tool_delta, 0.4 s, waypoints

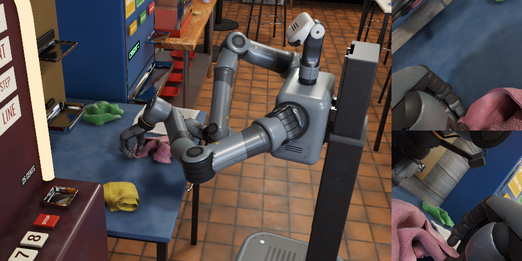R -37 904 1576, -54 74 41, -58 -67 46, 13, tips 17 30 123, 25 60 125, 6 59 125, -14 59 121. L -200 928 1502, 5 100 -1, 99 -5 -12, 7, tips 16 -34 124, 25 -59 125, 6 -56 125, -13 -54 121. Base. Camera 1705, 2 48 88, 100 -3 0

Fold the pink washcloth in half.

R500501500500500500487t499506500i500492500m500492500r500492500 L500500502500500500493t500493499i499509500m500509500r501506500 B500500500
